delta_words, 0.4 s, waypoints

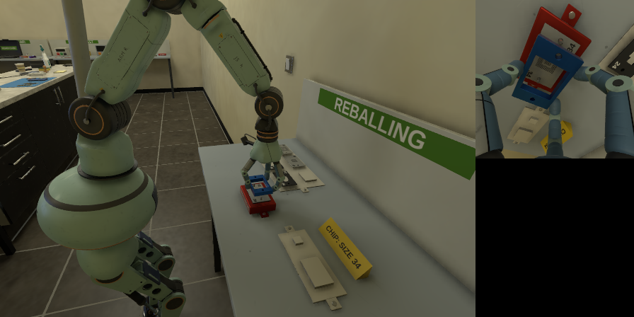R 87 417 610, 1 100 -1, 97 -1 23, 65, tips 0 -51 147, 30 18 146, -30 18 146. Base. Camera 1352, 0 48 88, 100 -1 0

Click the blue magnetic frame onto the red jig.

R left 4 down 14 away 10 tipaway 0 close 15t500513499i498493498m503491498 B499500500
